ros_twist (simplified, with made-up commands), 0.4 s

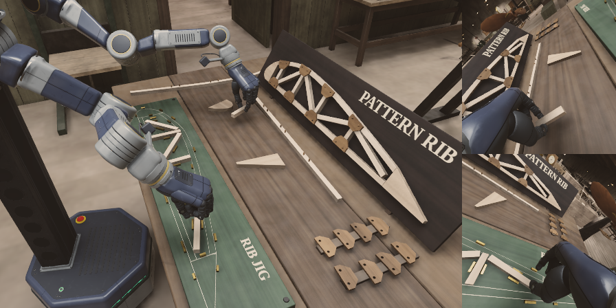R 506 -488 89, 0 0 -100, 100 -6 0, 11, tips 15 29 124, 15 66 126, 6 43 74, -10 40 66, -21 39 60. L 687 -9 55, 0 0 -100, -66 75 0, 2, tips 15 -33 124, 16 -57 125, 7 -43 69, -10 -40 61, -21 -39 55. Base. Camera 532 -1007 659, 8 78 -62, 99 -12 -2

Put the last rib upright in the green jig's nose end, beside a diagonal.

right_twist: {linear: {x: 0.000, y: 0.000, z: 0.000}, angular: {x: 0.00, y: 0.00, z: 0.00}}
right_gripper: {position: 0.010}
right_thumb: {thumb_x: 0.000, thumb_y: 0.000, thumb_z: 0.000}
right_index: {index_x: 0.000, index_y: 0.000, index_z: 0.000}
right_middle: {middle_x: 0.000, middle_y: 0.000, middle_z: 0.000}
right_ring: {ring_x: 0.000, ring_y: 0.000, ring_z: 0.000}
right_little: {little_x: 0.000, little_y: 0.000, little_z: 0.000}
left_twist: {linear: {x: -0.210, y: 0.020, z: 0.048}, angular: {x: 0.00, y: 0.00, z: -0.34}}
left_gripper: {position: 0.001}
left_thumb: {thumb_x: 0.000, thumb_y: 0.000, thumb_z: 0.000}
left_index: {index_x: 0.000, index_y: 0.000, index_z: 0.000}
left_middle: {middle_x: 0.000, middle_y: 0.000, middle_z: -0.011}
left_ring: {ring_x: 0.001, ring_y: -0.002, ring_z: -0.010}
left_little: {little_x: -0.002, little_y: -0.002, little_z: -0.007}
cmd_vel: {linear: {x: 0.000, y: 0.000}, angular: {z: 0.000}}
